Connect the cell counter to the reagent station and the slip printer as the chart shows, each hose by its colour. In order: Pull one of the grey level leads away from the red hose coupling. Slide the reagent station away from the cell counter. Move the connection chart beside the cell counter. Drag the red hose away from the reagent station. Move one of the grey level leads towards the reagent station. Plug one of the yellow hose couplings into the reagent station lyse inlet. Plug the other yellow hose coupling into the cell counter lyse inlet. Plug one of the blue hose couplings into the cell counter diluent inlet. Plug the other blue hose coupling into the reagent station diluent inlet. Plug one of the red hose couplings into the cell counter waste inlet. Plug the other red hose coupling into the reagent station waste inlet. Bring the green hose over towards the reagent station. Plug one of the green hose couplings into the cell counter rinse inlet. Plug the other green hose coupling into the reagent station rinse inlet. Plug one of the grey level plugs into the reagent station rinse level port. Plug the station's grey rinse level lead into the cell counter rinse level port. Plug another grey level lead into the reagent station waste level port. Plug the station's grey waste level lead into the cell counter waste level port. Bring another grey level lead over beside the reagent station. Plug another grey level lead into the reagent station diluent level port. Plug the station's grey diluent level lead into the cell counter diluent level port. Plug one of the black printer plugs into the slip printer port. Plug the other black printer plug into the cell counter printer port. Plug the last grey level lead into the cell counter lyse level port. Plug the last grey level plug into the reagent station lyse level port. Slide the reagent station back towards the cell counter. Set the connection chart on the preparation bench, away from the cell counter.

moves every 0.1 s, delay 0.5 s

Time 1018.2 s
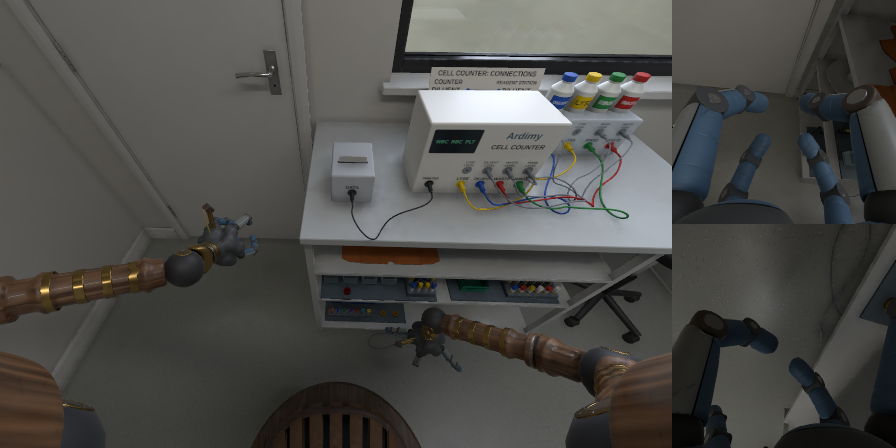C551 R585786325508600495552500586025t500477663i644500659m500522662r358500661e634645275 L424672383511556582560431539055t500537679i538500679m500462679r462500679e336591272 E500550

R500504500e499505501 L500504499e501505502
Le501503501
R500501499
hold
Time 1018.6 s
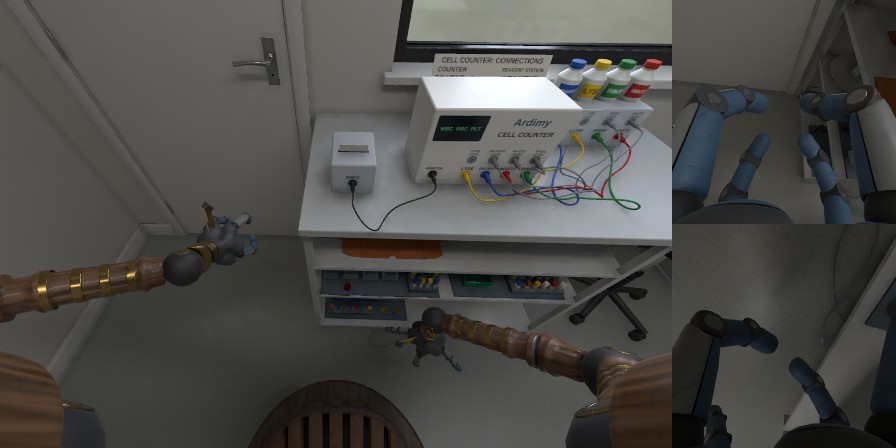C551 R585785325508600496552500586025t500477663i644500659m500522662r358500661e635644274 L424671383511556582560431539055t500537679i538500679m500462679r462500679e336589272 E500550

hold
R500500500
R500501500 L501501500
R500505500e499506501 L501505500e501506503
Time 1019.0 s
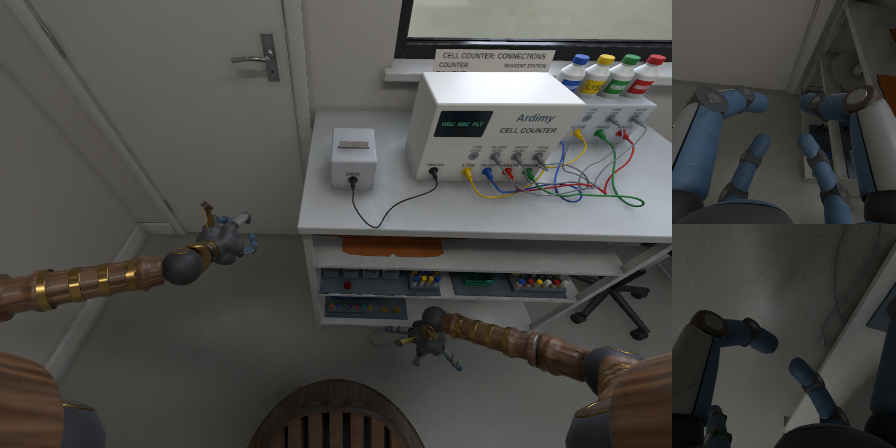C551 R585785325508600495552500586025t500477663i644500659m500522662r358500661e635644275 L423671383511556582560431539055t500537679i538500679m500462679r462500679e336590272 E500550

R500513500e500514501 L500512499e500513502
R500520500e499521501 L500520499e500520501
R500525500e497524500 L500525499e501525501
R500525500e496524500 L500525499e501526501
R500523499e498522501 L500522499e501524501
R500520500e500521501 L500519500e501521502
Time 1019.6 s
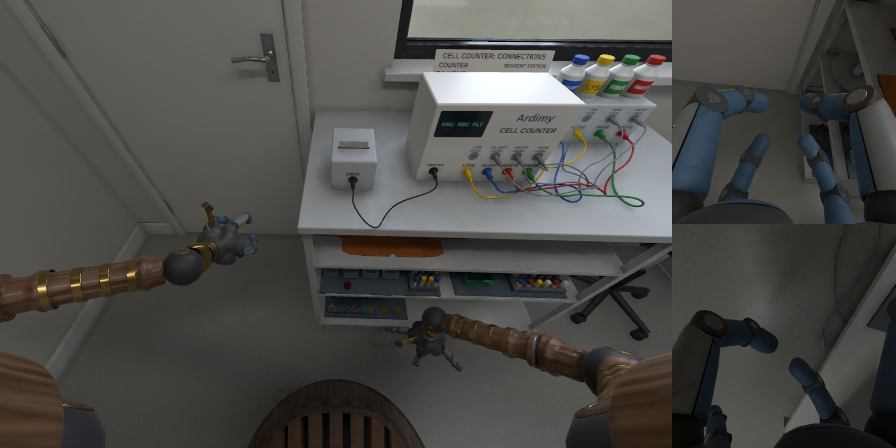C551 R585785325508600495552500586025t500477663i644500659m500522662r358500661e635646275 L424671383511556582560431539055t500537679i538500679m500462679r462500679e336591273 E500550

R500520500e500522500 L500520500e501521502
R500521500e499522500 L501521499e501522502
R500520500e499521501 L501520499e501521501
R500515500e502518501 L500514499e500517502
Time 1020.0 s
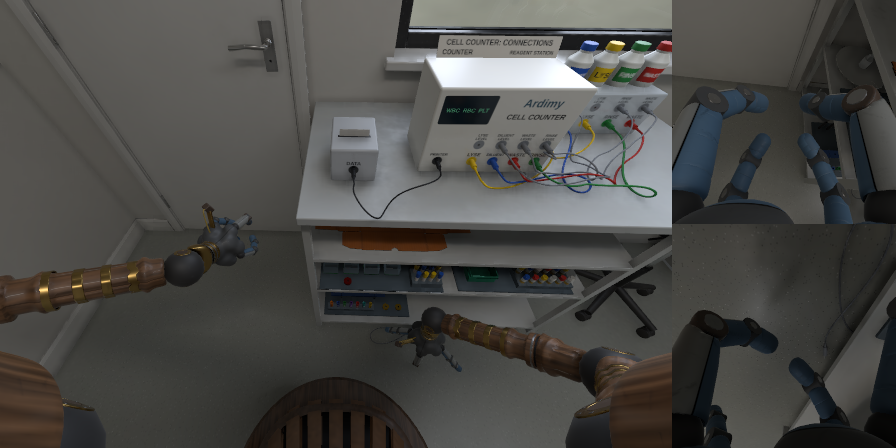C551 R585786325508600495552500586025t500477663i644500659m500522662r358500661e634646275 L424673383511556582560431539055t500537679i538500679m500462679r462500679e336592272 E500550

R500508499e503511500 L500507499e499509502
Le500503502
L500499500
hold
